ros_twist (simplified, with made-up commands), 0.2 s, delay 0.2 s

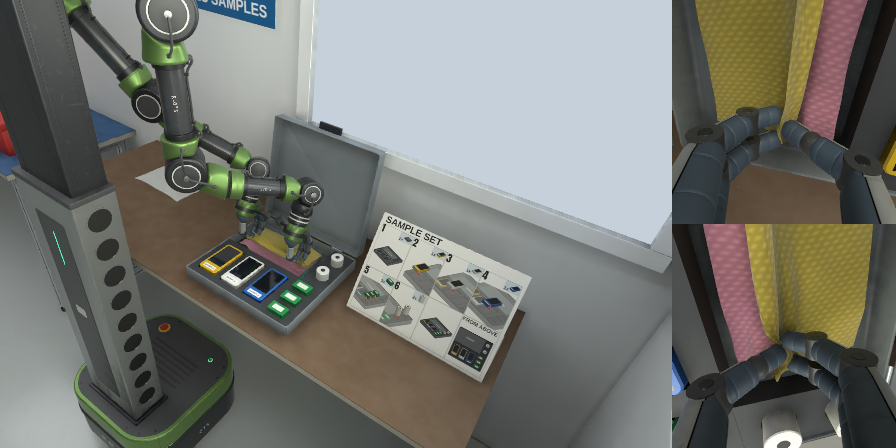R 306 -428 52, 19 1 -98, 98 0 19, 0, tips 0 -6 142, 12 6 144, -12 9 145. L 307 -236 51, 19 1 -98, -98 0 -19, 0, tips 0 6 142, 12 -10 145, -12 -8 144. Base. Camera -579 -1056 982, 70 40 -59, 55 -83 9

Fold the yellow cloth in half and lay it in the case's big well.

right_twist: {linear: {x: -0.011, y: 0.001, z: -0.002}, angular: {x: 0.00, y: 0.00, z: 0.00}}
right_gripper: {position: 0.000}
right_thumb: {thumb_x: 0.000, thumb_y: 0.000, thumb_z: 0.000}
right_index: {index_x: 0.000, index_y: 0.000, index_z: 0.000}
right_middle: {middle_x: 0.000, middle_y: 0.000, middle_z: 0.000}
left_twist: {linear: {x: -0.008, y: 0.001, z: -0.004}, angular: {x: 0.00, y: 0.00, z: 0.00}}
left_gripper: {position: 0.000}
left_thumb: {thumb_x: 0.000, thumb_y: 0.000, thumb_z: 0.000}
left_index: {index_x: 0.000, index_y: 0.000, index_z: 0.000}
left_middle: {middle_x: 0.000, middle_y: 0.000, middle_z: 0.000}
cmd_vel: {linear: {x: 0.000, y: 0.000}, angular: {z: 0.00}}
